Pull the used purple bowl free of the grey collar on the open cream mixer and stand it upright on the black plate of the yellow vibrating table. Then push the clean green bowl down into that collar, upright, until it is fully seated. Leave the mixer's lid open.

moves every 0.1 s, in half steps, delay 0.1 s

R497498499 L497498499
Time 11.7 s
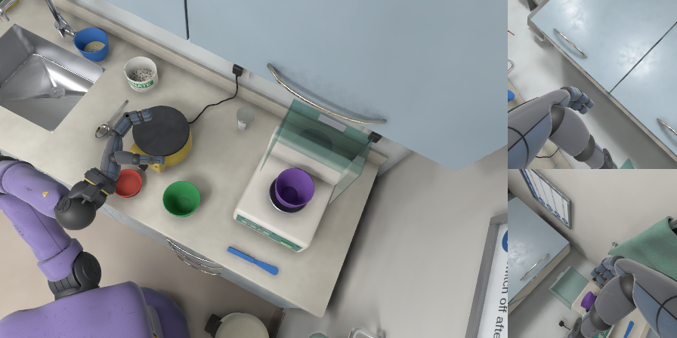C568 R518703205478496598598497522083t517489604i526592607m507592607e526770124 L470666329594500535535512407083t517511604i526408607m507408607e379707320

R497494499 L497494497
R495486498e494488492 L495488498e502488499
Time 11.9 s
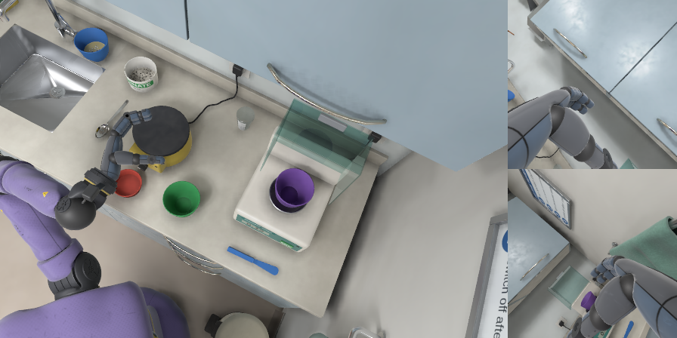C568 R518703205478496598598497522083t517489604i526592607m507592607e526770124 L470666329594500535535512407083t517511604i526408607m507408607e379707320

R494478496e489478485 L494478496e500478500
R494468496e484470483 L492468497e498468501
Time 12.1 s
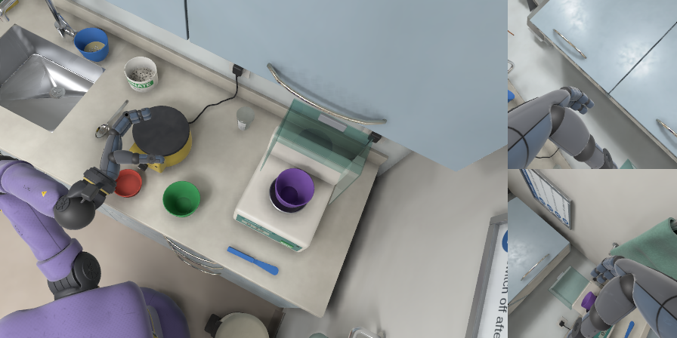C568 R518700205478496598598497522083t517489604i526592607m507592607e525767123 L470664329594500535535512407083t517511604i526408607m507408607e379705320

R497462497e483464486 L495460498e497458499
R497452497501500497500e484456488 L497452497e496450495
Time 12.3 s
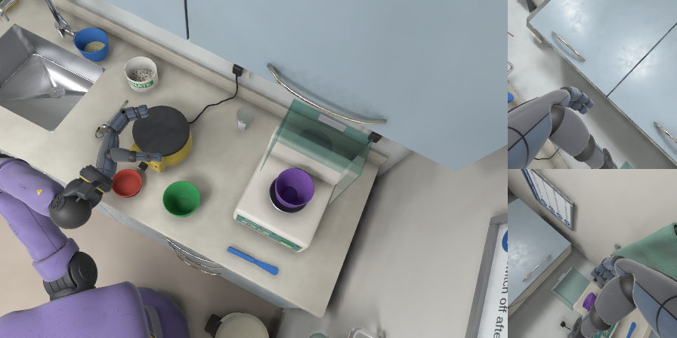C568 R518696204478496598598497522083t517489604i526592607m507592607e523763121 L469660329594500535535512407083t517511604i526408607m507408607e378701319

R497446499e485450491 L497446497501500497500e499448492
R499450498e486452493 L497448497e498450495
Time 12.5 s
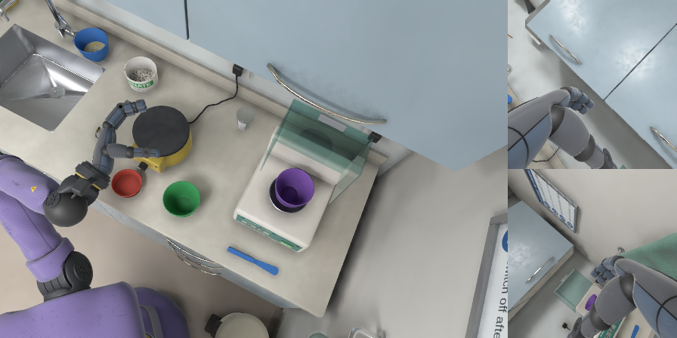C568 R517691204478496597598496522083t517489604i526592607m507592607e522757120 L469654329594499535535512407083t517511604i526408607m507408607e378695319

R497452499e486454493 L497452499e498450495
R497456499e486458493 L497454499e498450495
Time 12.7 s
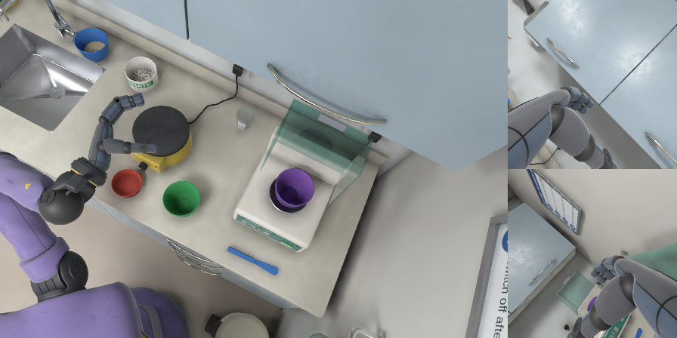C568 R517686205478496597597496522083t517489604i526592607m507592607e520752119 L469649329594499535535512407083t517511604i526408607m507408607e377690318

R499456498e487460495 L497456499e498452496
R499458498e487462495 L497458499e498454496
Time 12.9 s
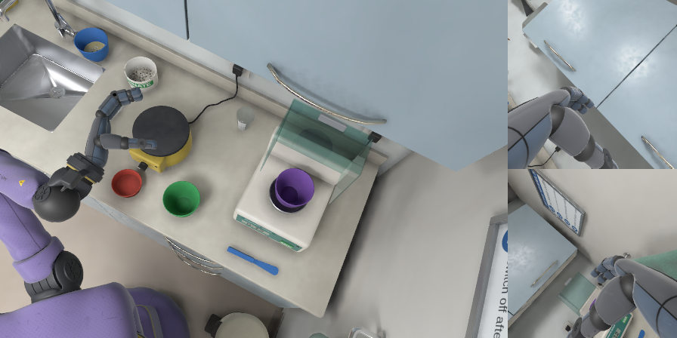C568 R517681204478496597598496522083t517489604i526592607m507592607e519748119 L469644329594499535535512407083t517511604i526408607m507408607e376685317

R497458499e489460494 L499458498e498454496
R497458499e489460494 L499458498e498454496
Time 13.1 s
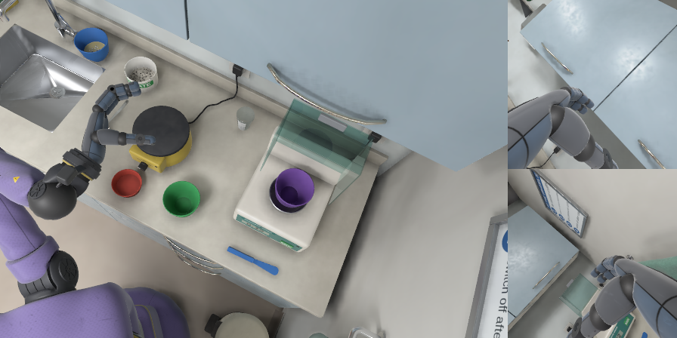C568 R517677205478496597598496522083t517489604i526592607m507592607e518743118 L469640329594499535535512407083t517511604i526408607m507408607e376680317

R497460499e488462497 L497460497e499454498
R497458499e488460497 L497456499e499452498
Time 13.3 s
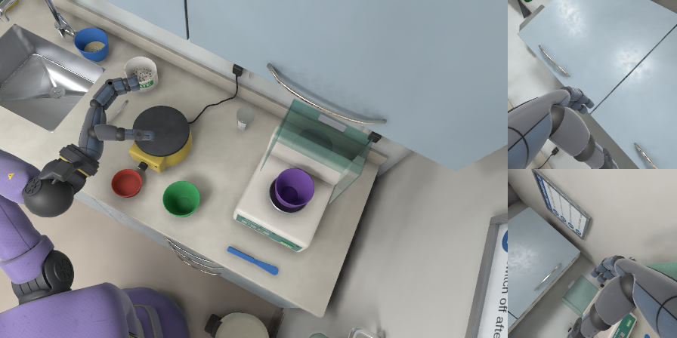C568 R517673205478496597598496522083t517489604i526592607m507592607e516739118 L469636329594499535535512407083t517511604i526408607m507408607e376675317

R497454499e489456496 L497454499e500450496
R499456498e489458496 L499456498e500454496
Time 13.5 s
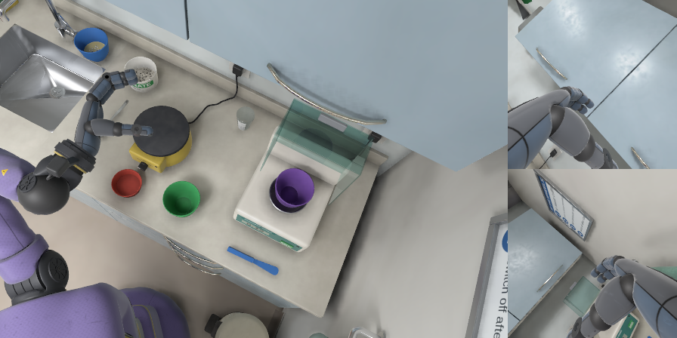C568 R517668205478496597598496522083t517489604i526592607m507592607e515734117 L469631329594499535535512407083t517511604i526408607m507408607e375670316

R499460498e489460496 L499460498e501456497
R499462498e489462496 L499460498e499456498
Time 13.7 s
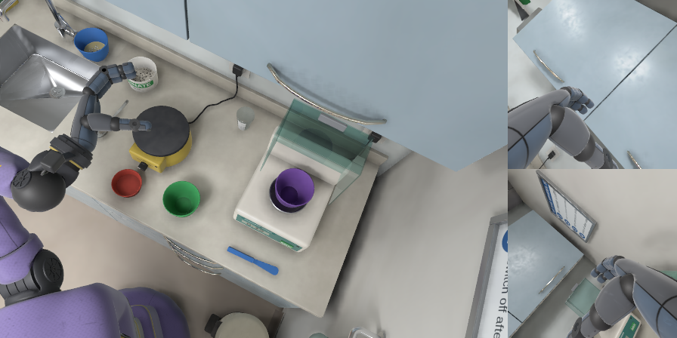C568 R518664205478496597598496522083t517489604i526592607m507592607e514730116 L469627329594499535535512407083t517511604i526408607m507408607e375665316

R499458498e490460498 L497458499e499454498
R499456498e490456498 L497456499e499454498
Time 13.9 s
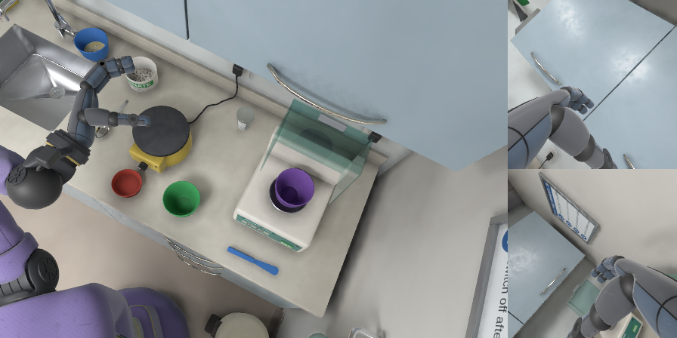C568 R518659205478496597598496522083t517489604i526592607m507592607e513725116 L469623329594499535535512407083t517511604i526408607m507408607e375660316

R497456499e492456497 L497456499e502454499
R497456499e492456497 L499456498e502454499
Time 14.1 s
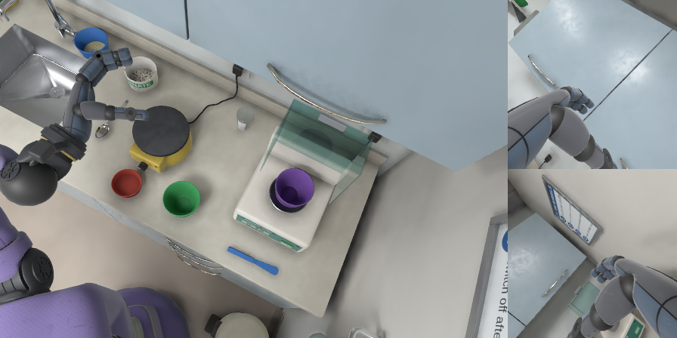C568 R518655205478496597598496522083t517489604i526592607m507592607e512721116 L469618329594499535535512407083t517511604i526408607m507408607e375656316

R499456498e492456497 L499456498e501454497
R499458498e492458497 L499456498e501456497
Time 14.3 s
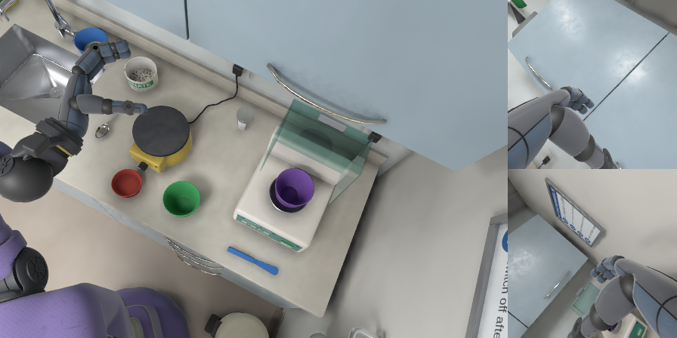C568 R518650205478496597598496522083t517489604i526592607m507592607e511716115 L469614329594499535535512407083t517511604i526408607m507408607e375651315

R499460498e492458497 L497458499e502458499
R499458498e495458498 L497458499e503458501
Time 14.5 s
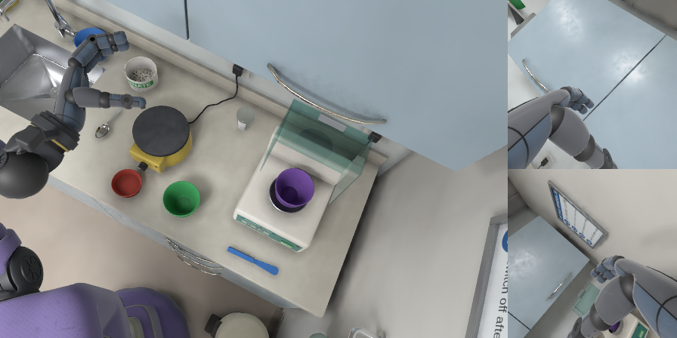C568 R518646205478496597598496522083t517489604i526592607m507592607e510712115 L470609329594499535535512407083t517511604i526408607m507408607e375646315

R499458498501500502500e495458498 L499458498499500503500e503458501
R497464499e494462496 L499464498e503460501
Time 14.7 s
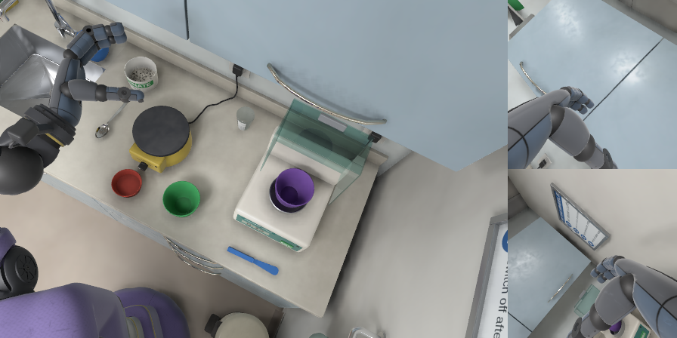C568 R518642205478496597598497522083t517489604i526592607m507592607e510707114 L470605329594500535535512407083t517511604i526408607m507408607e375642315

R497472499e492468492 L499472498500500500500e500464504
R497480499e493476494 L498482501e501476506
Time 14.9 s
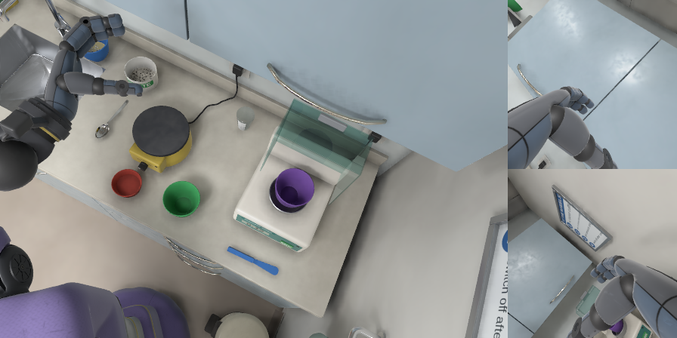C568 R518639205478495597598497522083t517489604i526592607m507592607e509703113 L470602329594500535535512407083t517511604i526408607m507408607e375638316

L498490501e502490505
hold
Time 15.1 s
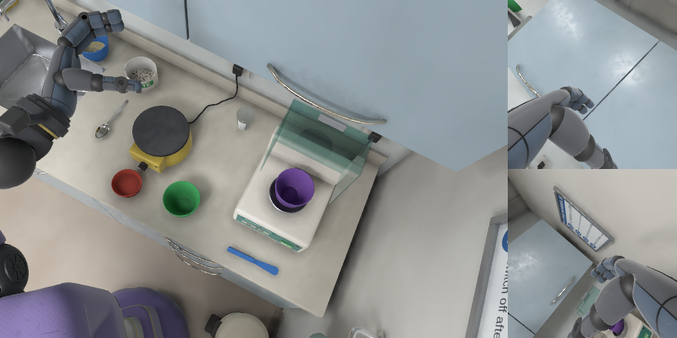C568 R518638205478495597598497522083t517489604i526592607m507592607e508702113 L470601329594500535535512407083t517511604i526408607m507408607e375637316

R499496498
hold
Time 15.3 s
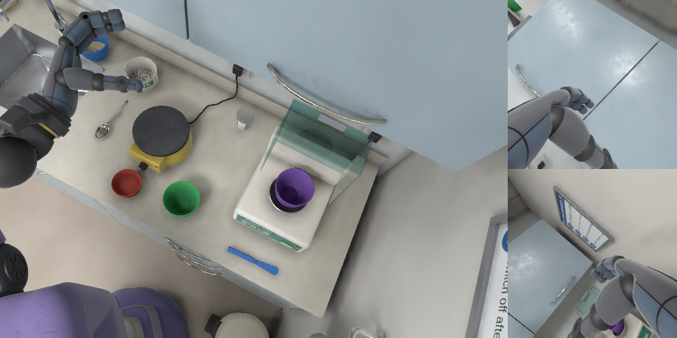C568 R519638205478496597598497522083t517489604i526592607m507592607e508702113 L470602330594500535535512407083t517511604i526408607m507408607e375637316

hold
L501516502508502503500t500497501i500503500m500503500
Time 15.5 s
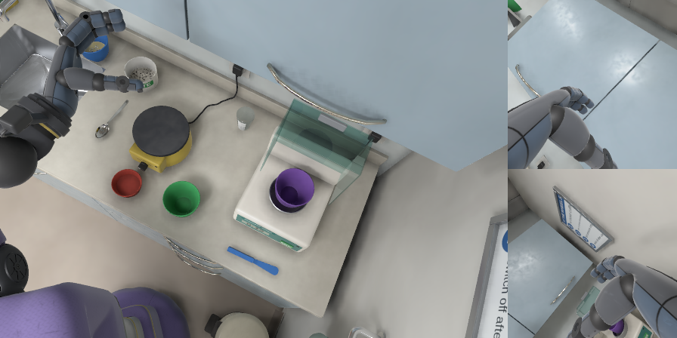C568 R519638205478495597598497522083t517489604i526592607m507592607e508702113 L470601329594500535535512407083t517511604i526408607m507408607e375637316

L508542508514504507500t500489501i500512500m500512500
L515568515522504510500t500489501
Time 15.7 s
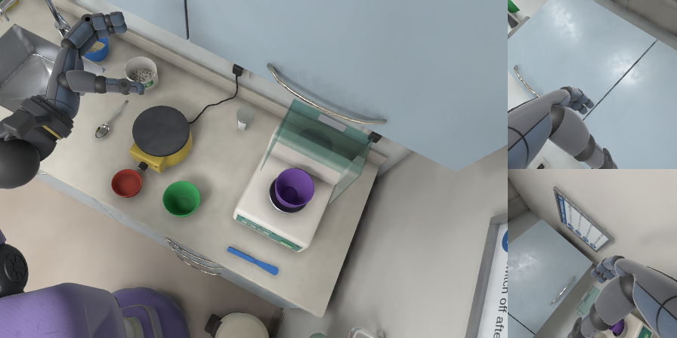C568 R518638205478495597598497522083t517489604i526592607m507592607e508702113 L471606330594500534533518407080t517508605i526412607m507412607e374639319

L520586520528506514500t500487500i500512500m500512500
L522598521531506515500t500489500i500512500m500512500
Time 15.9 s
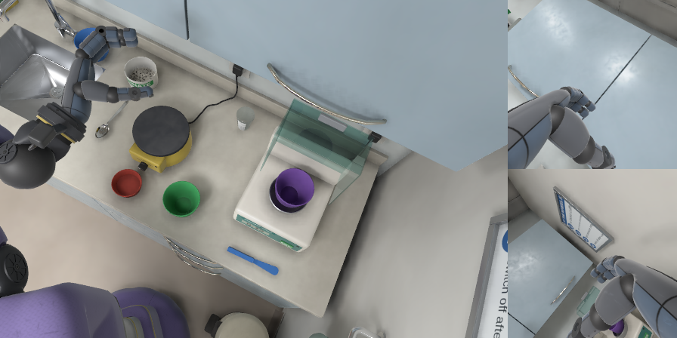C568 R519638205478495597598497522083t517489604i526592607m507592607e508702113 L474615332595502532530529409064t517499606i526420607m507420607e374645323

L522600519531506515500t500487500i500512500m500512500
L523600518531508517500t500487500i500512500m500512500
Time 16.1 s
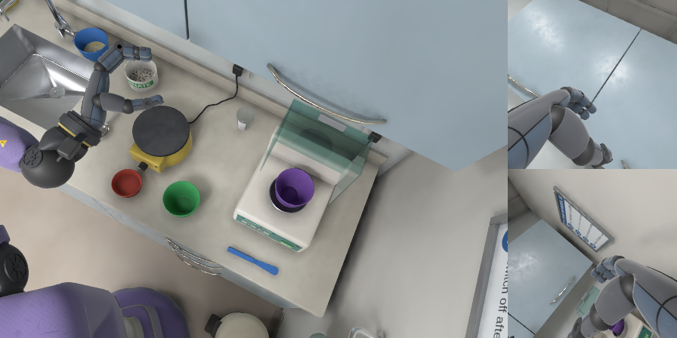C568 R519638205478496597598497522083t517489604i526592607m507592607e508702113 L476627335595504530526541413050t517493606i526427607m507427607e375654329

L523598518531508517500t500494500i500505500m500505500e504588540
L522594519531506515500t500497500i500505500m500505500e504590533
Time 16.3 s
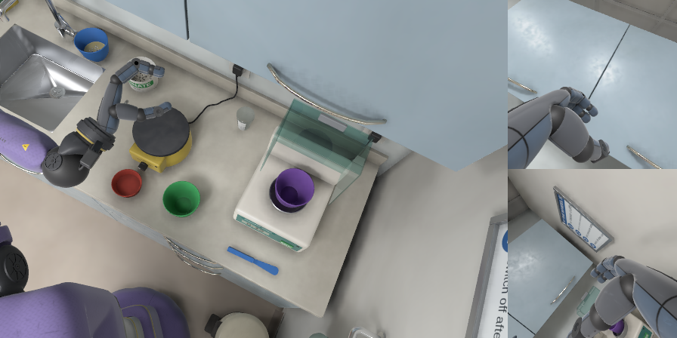C568 R518638205478496597598497522083t517489604i526592607m507592607e508702113 L479638337596506528521552417037t517486606i526433607m507433607e375664333

L519588518530506513500t500498500i500504500m500504500e508606529
L517572514525506511500t500497500e504584518
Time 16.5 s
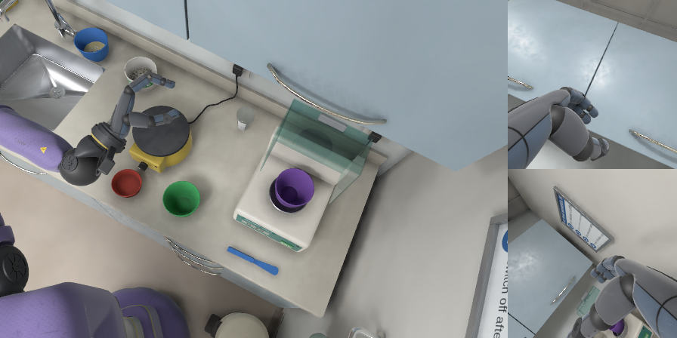C568 R518638205478496597598497522083t517489604i526592607m507592607e508702113 L482648339596508527516562423035t517486606i526435607m507435607e375675336

L513558510519504509500t500496499i500504499m500502499e495526502
L510548509517502508500t500499500i500501500
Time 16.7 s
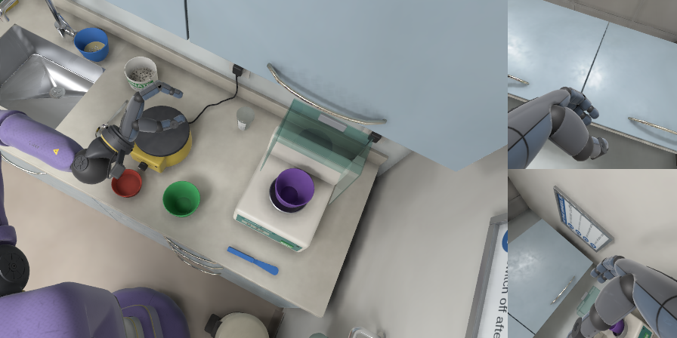C568 R519638205478496597598497522083t517489604i526592607m507592607e508702113 L484655340596510526512568428031t517484606i526437607m507437607e375678337

L508546508516504506500t500499500
L514562511519504509500i500499500m500499500
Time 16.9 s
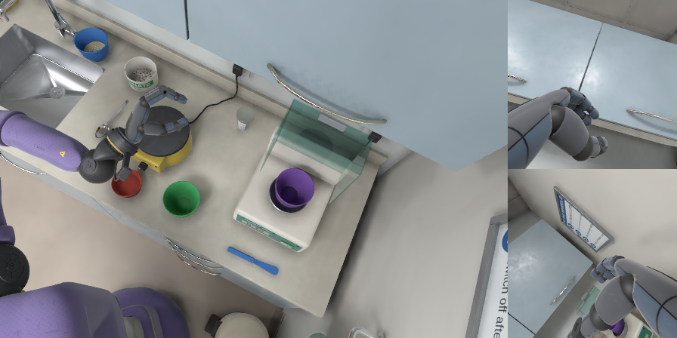C568 R518638205478495597598497522083t517489604i526592607m507592607e508702113 L485660341596510525510573432030t517483605i526437606m507437606e374677336

L522582514524506514500
L530596513525506517500
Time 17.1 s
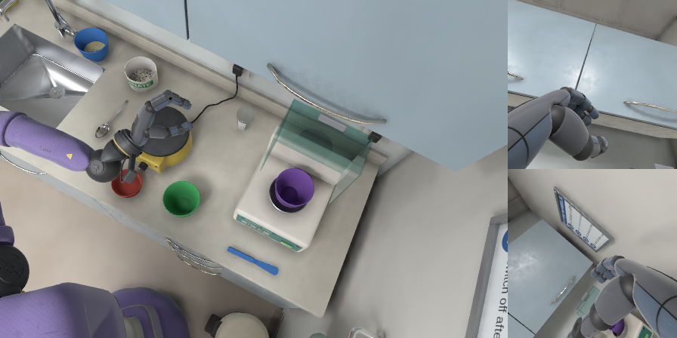C568 R518638205478495597598497522083t517489604i526592607m507592607e508702113 L487669342596513524505579439030t517483606i526437606m507437606e375678337

L536596508524506520500
L546592499518506521500
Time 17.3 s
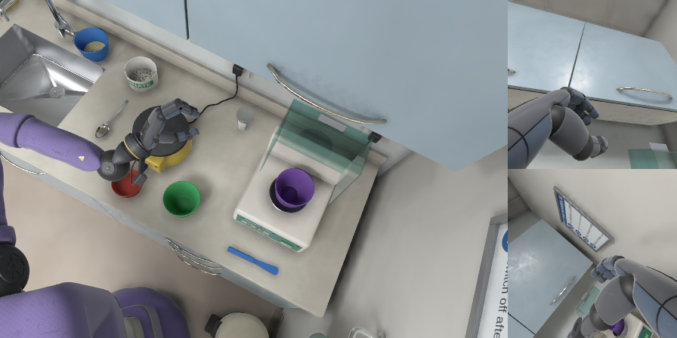C568 R519638205478496597598497522083t517489604i526592607m507592607e508702113 L492680343596518523497584446031t517483606i526437606m507437606e377684338

L553586492510504522500
L561580484502502525500
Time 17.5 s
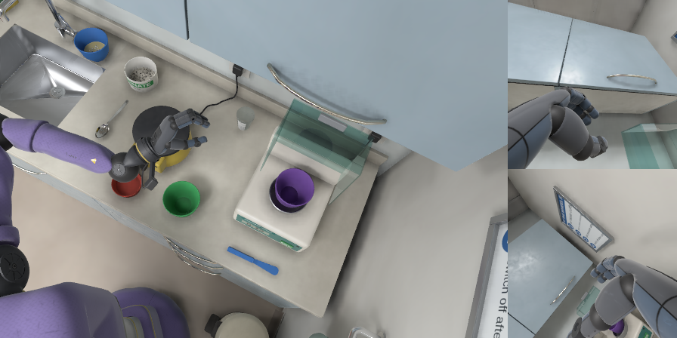C568 R518638205478496597598497522083t517489604i526592607m507592607e508702113 L497690343594525522489586450031t517483606i526437606m507437606e381696339

L566570475498502525500
L572562466492502526500
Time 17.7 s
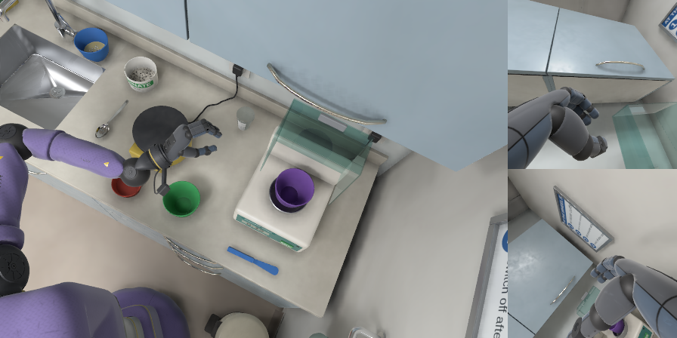C568 R518638205478496597598497522083t517489604i526592607m507592607e508702113 L505698341592534522481584449031t517483606i526436606m507436606e387707338

L580552458485500526500
L582544453480500529500
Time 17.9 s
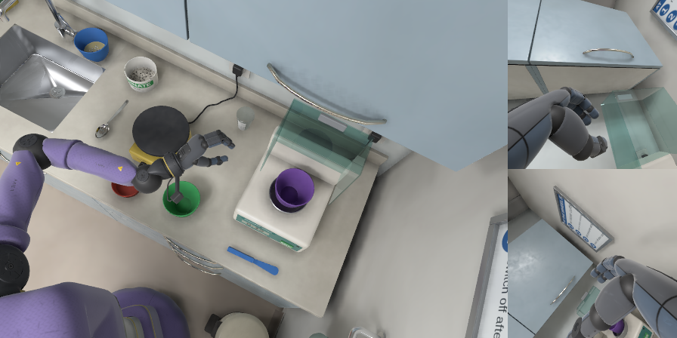C568 R518638205478496597598497522083t517489604i526592607m507592607e508702113 L513705336588543519473579445031t517483606i526436606m507436606e397716336

L583542450478498529500
L583540450478498529500
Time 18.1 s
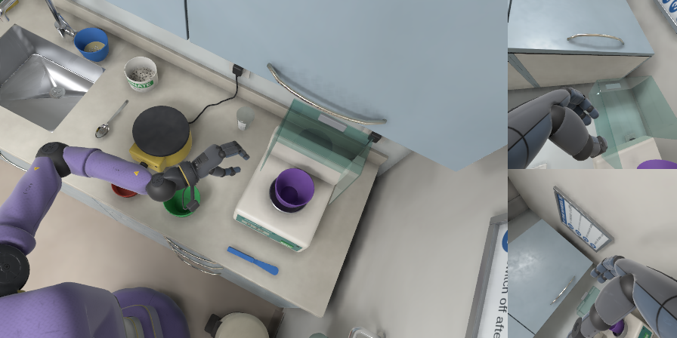C568 R519638205478496597598497522083t517489604i526592607m507592607e508702113 L523710331583554516465571438031t517483606i526436606m507436606e408720333

L584540452478498529500
L585542454478498529500e607506459
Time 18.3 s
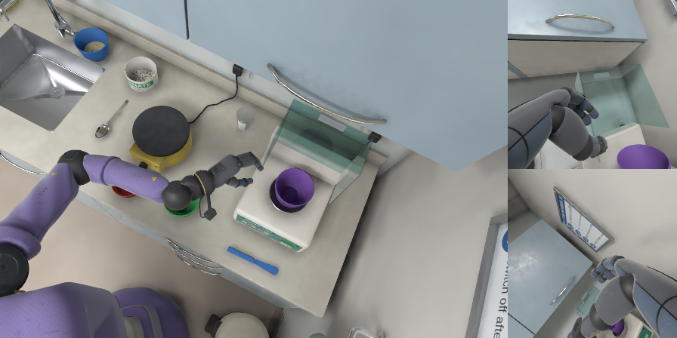C568 R519638205478495597598497522083t517489604i526592607m507592607e508702113 L532715326576564511458561433031t517483606i526436606m507436606e419722330

L585544454478498529500e604498454
L582546464480500529500e594492452
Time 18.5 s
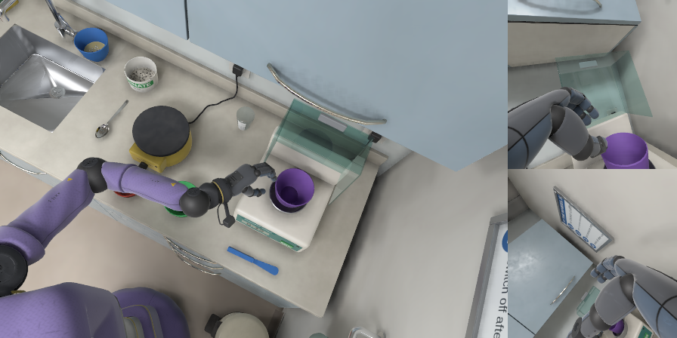C568 R519638205478495597598497522083t517489604i526592607m507592607e508702113 L541720321568573506453551428031t517483606i526436606m507436606e430722325

L578552474484502529500
L558548492490502522500
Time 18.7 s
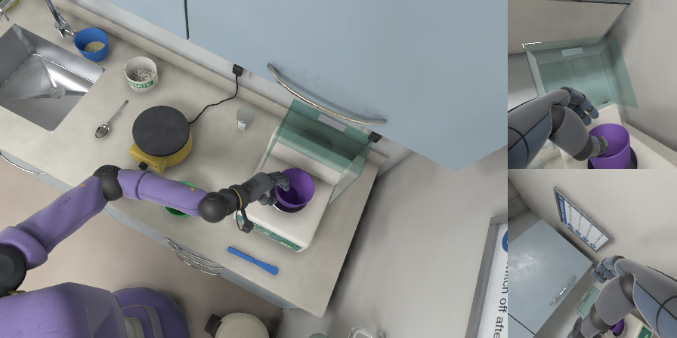C568 R519638205478495597598497522083t517489604i526592607m507592607e508702113 L550726318560580501447540425031t517483606i526436606m507436606e440721319

L529538511497502512500
L508524518501502506500
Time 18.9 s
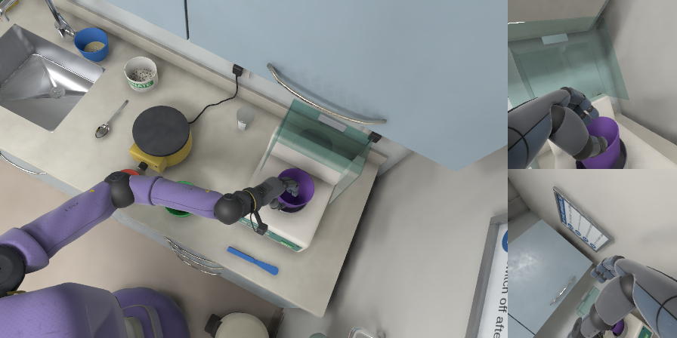C568 R519638205478495597598497522083t517489604i526592607m507592607e508702113 L554731318555583499444536425031t517483606i526436606m507436606e443721317

L500508511
hold
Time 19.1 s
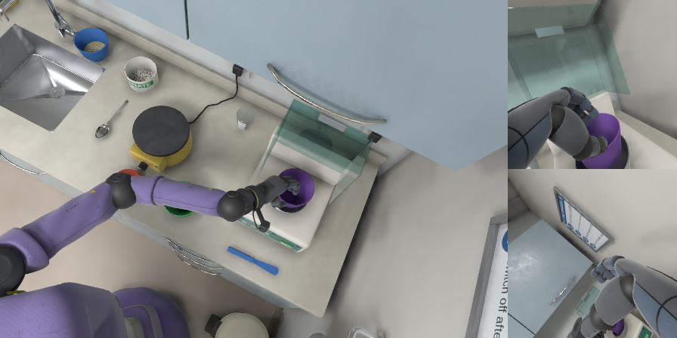C568 R518638205478495597598497522083t517489604i526592607m507592607e508702113 L554733320554584499443536426031t517483606i526436606m507436606e443721317

hold
hold
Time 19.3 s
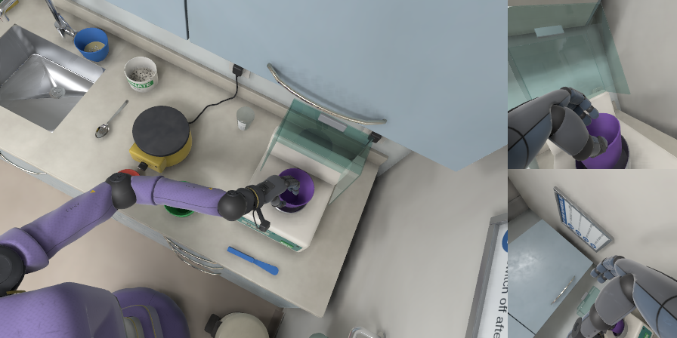C568 R518638205478495597598497522083t517489604i526592607m507592607e508702113 L554733320554584499444536426031t517483606i526436606m507436606e443721317

hold
L494496501
hold
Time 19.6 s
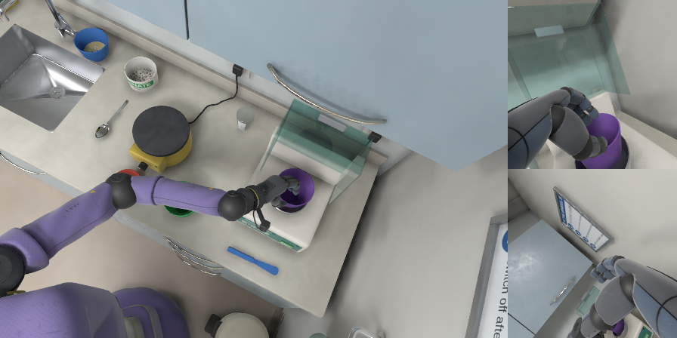C568 R519638205478495597598497522083t517489604i526592607m507592607e508702113 L554733320554584499444536426031t517483606i526436606m507436606e443721317

L496496500
hold
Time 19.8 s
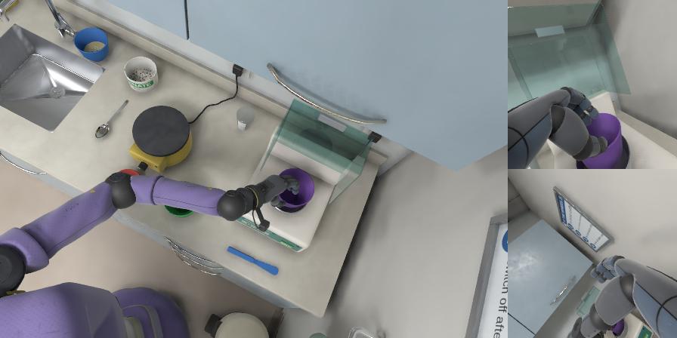C568 R519638205478495597598497522083t517489604i526592607m507592607e508702113 L554732320554584499444536426031t517483606i526436606m507436606e443721317

hold
L497514499t500495500i500505500m500505500
L497536499
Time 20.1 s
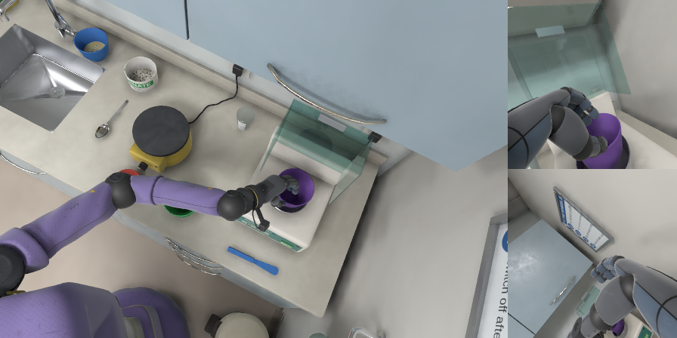C568 R519638205478495597598497522083t517489604i526592607m507592607e508702113 L554733320555584499444536426031t517483606i526437606m507437606e443721317

L498552501t500495500
L499558503t500496500i500504500m500504500
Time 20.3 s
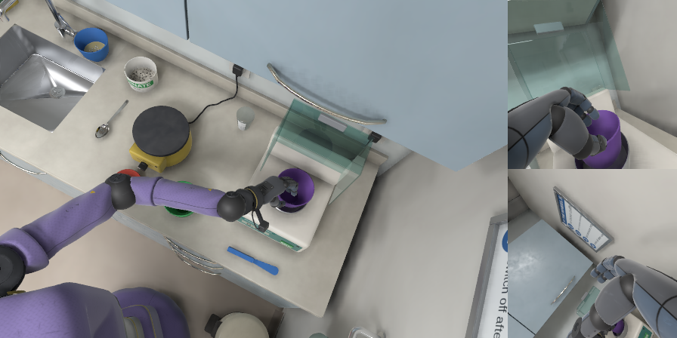C568 R519638205478495597598497522083t517489604i526592607m507592607e508702113 L554736320554584499444536426024t517480606i526440606m507440606e442722316

L499550503t500496500i500504500m500504500
L499538503i500504500m500504500
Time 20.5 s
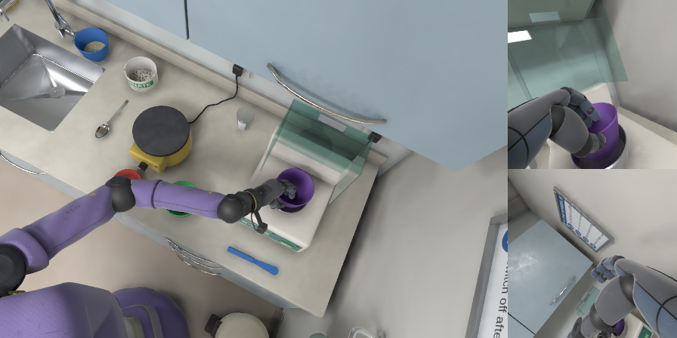C568 R519638205478495597598497522083t517489604i526592607m507592607e508702113 L554744320554584499444536426019t517477606i526442606m507442606e442726315

L498520501t500496500i500504500m500504500
Lt500496500i500504500m500504500e503494501
